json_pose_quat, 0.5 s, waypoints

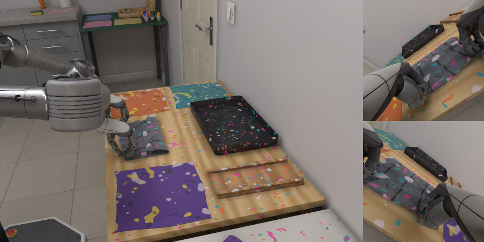R 502 -99 817, 2 1 -100, 100 0 2, 9, tips 17 39 134, 25 64 135, 7 63 135, -11 62 132. L 491 84 817, 2 -2 -100, -100 0 -2, 0, tips 18 -46 132, 24 -58 134, 6 -61 134, -11 -59 131. Base. Camera 524 -1008 1427, 17 85 -49, 97 -22 -4
{"right": {"position": [0.502, -0.099, 0.817], "rotation": [0.004, 0.708, 0.706, 0.013], "gripper": 0.009, "thumb": [0.017, 0.039, 0.134], "index": [0.025, 0.064, 0.135], "middle": [0.007, 0.063, 0.135], "ring": [-0.011, 0.062, 0.132]}, "left": {"position": [0.491, 0.084, 0.817], "rotation": [0.001, -0.707, 0.707, -0.015], "gripper": 0.000, "thumb": [0.018, -0.046, 0.132], "index": [0.024, -0.058, 0.134], "middle": [0.006, -0.061, 0.134], "ring": [-0.011, -0.059, 0.131]}, "base": [0.000, 0.000, 0.000]}

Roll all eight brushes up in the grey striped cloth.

{"right": {"position": [0.501, -0.099, 0.817], "gripper": 0.000, "thumb": [0.018, 0.048, 0.132], "index": [0.024, 0.059, 0.134], "middle": [0.007, 0.060, 0.134], "ring": [-0.011, 0.058, 0.132]}, "left": {"position": [0.490, 0.084, 0.818], "thumb": [0.019, -0.056, 0.128], "index": [0.023, -0.050, 0.131], "middle": [0.006, -0.058, 0.133], "ring": [-0.011, -0.058, 0.131]}}
